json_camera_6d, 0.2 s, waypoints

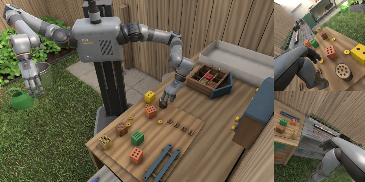R -484 -25 974, 6 73 68, 37 62 -69, 96, tips 17 -13 122, 29 106 123, 6 107 125, -18 107 121. L 188 47 1137, 4 71 71, 69 -53 49, 65, tips 17 -6 124, 27 -87 125, 6 -87 125, -13 -40 67. Base. Camera 946, -5 -73 -68
{"right": {"position": [-0.484, -0.025, 0.974], "rotation": [0.928, -0.291, 0.232, 0.367, 0.618, -0.695], "gripper": 0.096, "thumb": [0.017, -0.013, 0.122], "index": [0.029, 0.106, 0.123], "middle": [0.006, 0.107, 0.125], "ring": [-0.018, 0.107, 0.121]}, "left": {"position": [0.188, 0.047, 1.137], "rotation": [-0.719, -0.467, 0.514, 0.693, -0.530, 0.488], "gripper": 0.065, "thumb": [0.017, -0.006, 0.124], "index": [0.027, -0.087, 0.125], "middle": [0.006, -0.087, 0.125], "ring": [-0.013, -0.040, 0.067]}, "base": [0.000, 0.000, 0.000]}

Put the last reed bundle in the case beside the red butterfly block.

{"right": {"position": [-0.484, -0.025, 0.974], "rotation": [0.928, -0.291, 0.231, 0.367, 0.619, -0.695], "gripper": 0.096, "thumb": [0.017, -0.013, 0.122], "index": [0.029, 0.106, 0.124], "middle": [0.006, 0.107, 0.125], "ring": [-0.018, 0.107, 0.121]}, "left": {"position": [0.143, 0.068, 1.119], "rotation": [-0.720, -0.465, 0.515, 0.693, -0.525, 0.494], "gripper": 0.065, "thumb": [0.016, -0.006, 0.124], "index": [0.027, -0.087, 0.125], "middle": [0.006, -0.088, 0.125], "ring": [-0.013, -0.040, 0.066]}, "base": [0.000, 0.000, 0.000]}
